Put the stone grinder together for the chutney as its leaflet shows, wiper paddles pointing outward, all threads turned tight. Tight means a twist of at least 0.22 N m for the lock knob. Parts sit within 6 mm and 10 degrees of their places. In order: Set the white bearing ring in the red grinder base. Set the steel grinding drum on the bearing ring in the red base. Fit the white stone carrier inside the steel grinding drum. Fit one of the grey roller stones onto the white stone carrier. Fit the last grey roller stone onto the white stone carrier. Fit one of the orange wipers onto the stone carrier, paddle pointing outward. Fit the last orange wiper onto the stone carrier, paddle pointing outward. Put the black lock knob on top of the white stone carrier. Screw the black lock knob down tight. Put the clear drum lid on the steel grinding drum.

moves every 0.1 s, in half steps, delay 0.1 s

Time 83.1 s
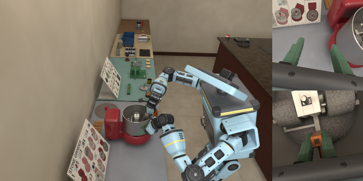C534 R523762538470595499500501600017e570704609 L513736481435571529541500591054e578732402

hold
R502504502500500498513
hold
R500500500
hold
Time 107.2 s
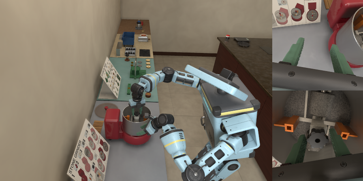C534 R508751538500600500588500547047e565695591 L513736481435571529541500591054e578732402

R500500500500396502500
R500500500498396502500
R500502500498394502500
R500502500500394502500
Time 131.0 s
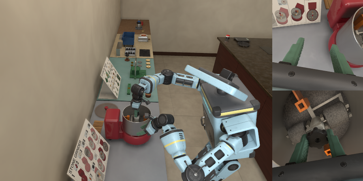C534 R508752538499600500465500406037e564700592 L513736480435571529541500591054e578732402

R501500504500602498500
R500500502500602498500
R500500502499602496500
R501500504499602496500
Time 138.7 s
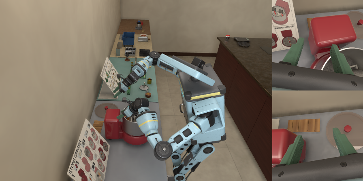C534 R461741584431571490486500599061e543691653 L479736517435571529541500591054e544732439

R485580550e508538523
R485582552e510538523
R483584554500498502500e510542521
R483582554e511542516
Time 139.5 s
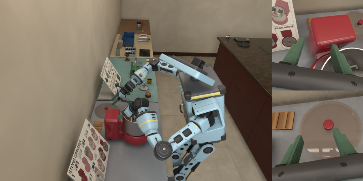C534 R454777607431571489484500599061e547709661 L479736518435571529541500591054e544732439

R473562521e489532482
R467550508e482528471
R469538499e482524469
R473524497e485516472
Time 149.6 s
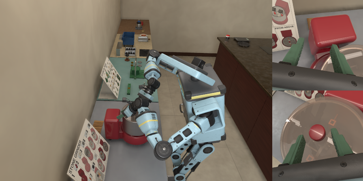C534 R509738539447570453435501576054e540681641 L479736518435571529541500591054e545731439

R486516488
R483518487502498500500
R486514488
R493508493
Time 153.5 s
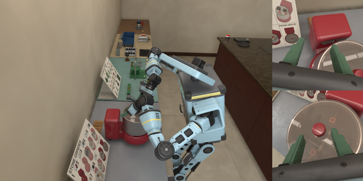C534 R513730543449571451434505575053e544676646 L487729514435571529541500591054e546728435

R524456522e529474527 L508492497
R515472514
R507490505
R500496500
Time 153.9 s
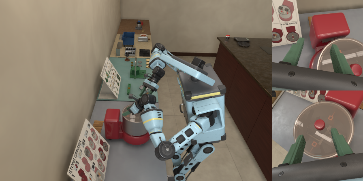C534 R519720548450571451434505575053e551670652 L489726513435571529541500591054e546727434

R498500500
hold
hold
hold
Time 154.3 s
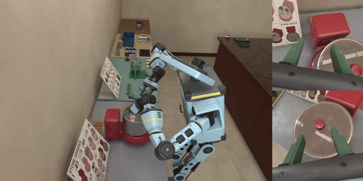C534 R519720548450571451434505575053e551670652 L489726513435571529541500591054e546726434

hold
hold
hold
hold
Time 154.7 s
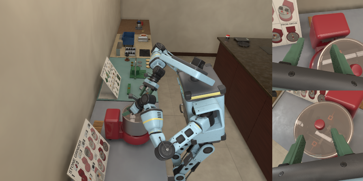C534 R518720548450571451434505575053e551670652 L489726513435571529541500591054e546726434

done
